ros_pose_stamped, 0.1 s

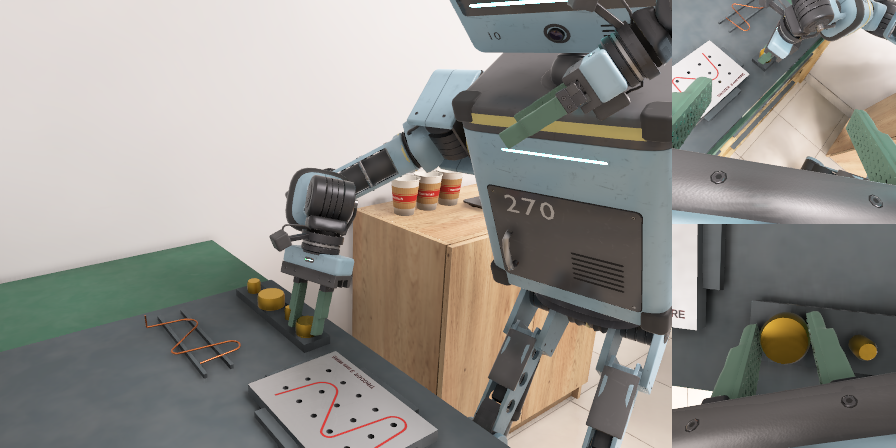R 485 -236 851, 32 5 -95, 15 -99 0, 37. L 369 42 1188, 23 -76 -61, -94 -34 7, 110. Camera 998 354 1278, -67 -68 -31, -71 70 0
right_pose: {position: {x: 0.4849, y: -0.2361, z: 0.8506}, orientation: {x: -0.983, y: -0.076, z: -0.165, w: 0.014}}
right_gripper: {position: 0.0371}
left_pose: {position: {x: 0.3690, y: 0.0421, z: 1.1882}, orientation: {x: 0.744, y: -0.502, z: 0.344, w: 0.276}}
left_gripper: {position: 0.1100}

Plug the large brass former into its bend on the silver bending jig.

right_pose: {position: {x: 0.4849, y: -0.2361, z: 0.8526}, orientation: {x: -0.983, y: -0.075, z: -0.165, w: 0.014}}
right_gripper: {position: 0.0000}
left_pose: {position: {x: 0.3690, y: 0.0419, z: 1.1882}, orientation: {x: 0.744, y: -0.502, z: 0.344, w: 0.276}}
